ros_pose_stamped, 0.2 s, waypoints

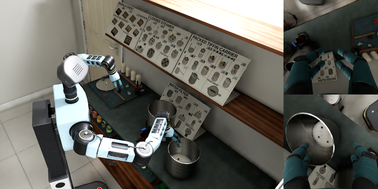R 580 -160 205, 22 -16 -96, -78 56 -27, 108, tips 19 -62 131, 19 62 132, -19 62 132, -19 -62 132. L 382 310 358, 30 1 -95, -1 100 0, 30, tips 18 24 131, 19 -23 131, -19 -23 131, -19 23 132. Base. Camera 56 -949 1317, 29 73 -62, 94 -34 5
right_pose: {position: {x: 0.5802, y: -0.1603, z: 0.2052}, orientation: {x: -0.453, y: 0.881, z: -0.124, w: 0.061}}
right_gripper: {position: 0.1079}
right_thumb: {thumb_x: 0.0186, thumb_y: -0.0618, thumb_z: 0.1315}
right_index: {index_x: 0.0186, index_y: 0.0623, index_z: 0.1315}
right_middle: {middle_x: -0.0186, middle_y: 0.0623, middle_z: 0.1315}
right_ring: {ring_x: -0.0186, ring_y: -0.0623, ring_z: 0.1315}
left_pose: {position: {x: 0.3816, y: 0.3096, z: 0.3582}, orientation: {x: -0.003, y: 0.988, z: 0.003, w: 0.152}}
left_gripper: {position: 0.0304}
left_thumb: {thumb_x: 0.0184, thumb_y: 0.0235, thumb_z: 0.1310}
left_index: {index_x: 0.0186, index_y: -0.0231, index_z: 0.1312}
left_middle: {middle_x: -0.0186, middle_y: -0.0231, middle_z: 0.1309}
left_ring: {ring_x: -0.0186, ring_y: 0.0230, ring_z: 0.1316}
base: {forward: 0.0000, left: 0.0000, turn_left: 0.000}

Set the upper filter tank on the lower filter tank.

right_pose: {position: {x: 0.5814, y: -0.1594, z: 0.1716}, orientation: {x: -0.453, y: 0.881, z: -0.124, w: 0.062}}
right_gripper: {position: 0.0882}
right_thumb: {thumb_x: 0.0186, thumb_y: -0.0508, thumb_z: 0.1315}
right_index: {index_x: 0.0186, index_y: 0.0513, index_z: 0.1315}
right_middle: {middle_x: -0.0186, middle_y: 0.0513, middle_z: 0.1315}
right_ring: {ring_x: -0.0186, ring_y: -0.0513, ring_z: 0.1315}
left_pose: {position: {x: 0.3817, y: 0.3097, z: 0.3581}, orientation: {x: -0.002, y: 0.988, z: 0.003, w: 0.152}}
left_gripper: {position: 0.0303}
left_thumb: {thumb_x: 0.0184, thumb_y: 0.0242, thumb_z: 0.1306}
left_index: {index_x: 0.0186, index_y: -0.0232, index_z: 0.1312}
left_middle: {middle_x: -0.0186, middle_y: -0.0234, middle_z: 0.1310}
left_ring: {ring_x: -0.0186, ring_y: 0.0234, ring_z: 0.1314}
base: {forward: -0.0001, left: -0.0001, turn_left: 0.000}
